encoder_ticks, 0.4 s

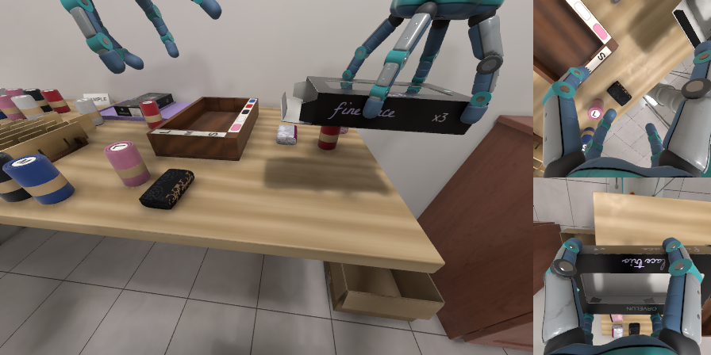R joints 101 56 -91 114 102 -72 32, 409 -152 156, 1 4 -100, 72 70 3, 126, tips 0 -72 122, 73 0 122, 0 72 122, -72 0 122. L joints 93 64 -77 112 -73 72 -26, 431 163 199, 2 -26 -96, -2 -96 26, 106, tips 0 98 106, 63 0 123, 0 -21 123, -63 0 123. Torso joints 411. Base. Camera 163 3 215, 78 3 -62, 4 -100 0
3200,2680,1011,3344,3214,1224,2408,126,0,-72,122,73,0,122,0,72,122,-72,0,122,3101,2780,1171,3318,1222,2868,1757,106,0,98,106,63,0,123,0,-21,123,-63,0,123,411,0,0,2048

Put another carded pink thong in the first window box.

3200,2681,1011,3345,3214,1224,2406,116,1,-57,126,49,-5,128,3,51,128,-53,-5,127,3101,2779,1170,3319,1221,2867,1759,106,0,98,106,62,0,123,0,-21,123,-62,0,123,411,29,9,1888
